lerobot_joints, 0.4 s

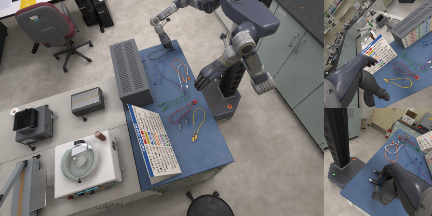R joints 63 72 -94 80 112 -90 -77, 389 -256 871, -26 -3 -97, -14 99 0, 11, tips 18 29 106, 18 66 108, 7 43 74, -10 40 66, -21 39 60. L joints 81 98 -30 86 90 -113 8, 376 433 1260, 0 0 -100, -100 0 0, 96, tips 15 12 123, 21 -106 124, 4 -106 125, -13 -107 122, -28 -104 102. Torso joints 566. Base. Camera 642 891 1994, -2 -47 -88, -96 27 -12
{"right_j1.pos": 62.6, "right_j2.pos": 72.2, "right_j3.pos": -93.6, "right_j4.pos": 79.7, "right_j5.pos": 112.3, "right_j6.pos": -90.2, "right_j7.pos": -76.6, "right_grip.pos": 11, "right_thumb_x.pos": 17.8, "right_thumb_y.pos": 28.5, "right_thumb_z.pos": 106.5, "right_index_x.pos": 17.6, "right_index_y.pos": 65.7, "right_index_z.pos": 108.1, "right_middle_x.pos": 6.6, "right_middle_y.pos": 43.0, "right_middle_z.pos": 74.1, "right_ring_x.pos": -9.8, "right_ring_y.pos": 40.0, "right_ring_z.pos": 65.8, "right_little_x.pos": -21.1, "right_little_y.pos": 39.3, "right_little_z.pos": 59.5, "left_j1.pos": 81.1, "left_j2.pos": 98.0, "left_j3.pos": -30.3, "left_j4.pos": 86.4, "left_j5.pos": 89.7, "left_j6.pos": -113.2, "left_j7.pos": 8.4, "left_grip.pos": 100, "left_thumb_x.pos": 15.0, "left_thumb_y.pos": 12.0, "left_thumb_z.pos": 123.1, "left_index_x.pos": 21.1, "left_index_y.pos": -105.7, "left_index_z.pos": 124.2, "left_middle_x.pos": 4.0, "left_middle_y.pos": -106.2, "left_middle_z.pos": 125.3, "left_ring_x.pos": -12.5, "left_ring_y.pos": -106.9, "left_ring_z.pos": 121.5, "left_little_x.pos": -28.1, "left_little_y.pos": -104.4, "left_little_z.pos": 102.2, "t1.pos": 566.2, "forward.pos": 0.0, "left.pos": 0.0, "turn_left.pos": 0.0}

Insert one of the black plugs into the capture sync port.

{"right_j1.pos": 63.0, "right_j2.pos": 70.3, "right_j3.pos": -94.8, "right_j4.pos": 79.3, "right_j5.pos": 110.5, "right_j6.pos": -89.0, "right_j7.pos": -77.7, "right_grip.pos": 12, "right_thumb_x.pos": 17.8, "right_thumb_y.pos": 28.5, "right_thumb_z.pos": 106.5, "right_index_x.pos": 17.6, "right_index_y.pos": 66.3, "right_index_z.pos": 107.9, "right_middle_x.pos": 6.6, "right_middle_y.pos": 43.0, "right_middle_z.pos": 74.3, "right_ring_x.pos": -9.9, "right_ring_y.pos": 39.9, "right_ring_z.pos": 65.9, "right_little_x.pos": -20.8, "right_little_y.pos": 39.3, "right_little_z.pos": 59.6, "left_j1.pos": 81.1, "left_j2.pos": 98.0, "left_j3.pos": -30.4, "left_j4.pos": 86.4, "left_j5.pos": 89.7, "left_j6.pos": -113.2, "left_j7.pos": 8.5, "left_grip.pos": 100, "left_thumb_x.pos": 15.0, "left_thumb_y.pos": 12.0, "left_thumb_z.pos": 123.1, "left_index_x.pos": 21.1, "left_index_y.pos": -105.7, "left_index_z.pos": 124.2, "left_middle_x.pos": 4.0, "left_middle_y.pos": -106.2, "left_middle_z.pos": 125.3, "left_ring_x.pos": -12.5, "left_ring_y.pos": -106.9, "left_ring_z.pos": 121.5, "left_little_x.pos": -28.1, "left_little_y.pos": -104.4, "left_little_z.pos": 102.2, "t1.pos": 566.2, "forward.pos": -0.1, "left.pos": 0.0, "turn_left.pos": 0.0}
